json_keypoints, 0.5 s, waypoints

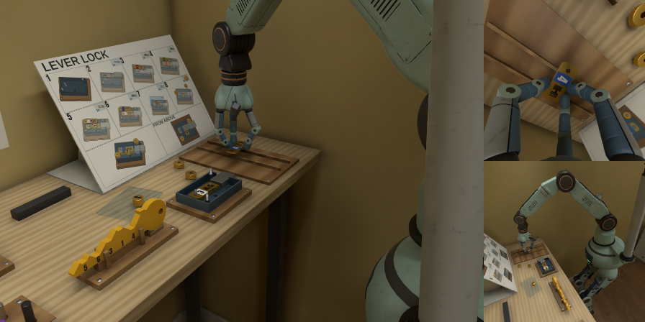R 531 -80 43, 1 0 -100, 94 34 1, 23, tips 0 -33 146, 10 7 147, -10 7 147. Base. Camera -184 575 442, 66 -63 -42, -69 -72 0
{"arm": {"points": [530.2, -80.7, 163.1, 511.0, -87.3, 42.9, 551.1, -73.0, 43.3], "thumb": [0.0, -33.1, 146.4], "index": [10.2, 7.0, 146.5], "middle": [-10.2, 6.9, 146.6]}, "base": [0.0, 0.0, 0.000]}

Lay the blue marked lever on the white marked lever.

{"arm": {"points": [487.7, -1.0, 203.0, 474.5, -4.3, 82.9, 501.4, 3.8, 83.0], "thumb": [0.0, -27.8, 144.9], "index": [9.4, 4.0, 145.5], "middle": [-9.1, 3.0, 145.0]}, "base": [-0.2, 0.1, 0.000]}
